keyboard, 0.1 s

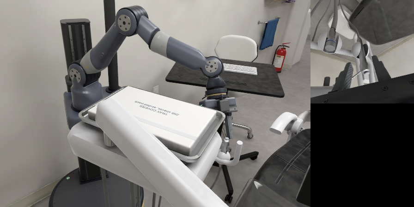R 228 481 666, 14 83 -54, 97 1 26, 44. Camera 1528, 1 48 88, 100 -3 0

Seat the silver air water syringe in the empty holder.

> d1 r9 w11
